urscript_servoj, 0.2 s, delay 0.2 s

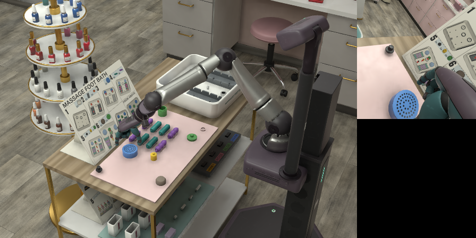R joints 4 51 58 81 -69 41 42, 603 333 66, -1 0 -100, 87 50 -1, 56, tips 15 -2 125, 15 95 126, 6 43 74, -10 40 66, -21 39 60. Torso joints 549. Base. Camera -449 1700 1474, 41 -69 -60, -86 -51 0
servoj([0.0673, 0.8980, 1.0115, 1.4062, -1.2039, 0.7216, 0.7332])
rq_move(106)
set_thumb([0.015, -0.002, 0.125])
set_index([0.015, 0.095, 0.126])
set_middle([0.006, 0.043, 0.074])
set_ring([-0.010, 0.040, 0.066])
set_little([-0.021, 0.039, 0.060])
set_torso([0.549])
set_base([0.000, 0.000, 0.0000])

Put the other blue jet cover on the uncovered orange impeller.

servoj([0.0627, 0.9025, 0.9770, 1.4487, -1.2445, 0.6667, 0.7815])
rq_move(107)
set_little([-0.021, 0.039, 0.059])
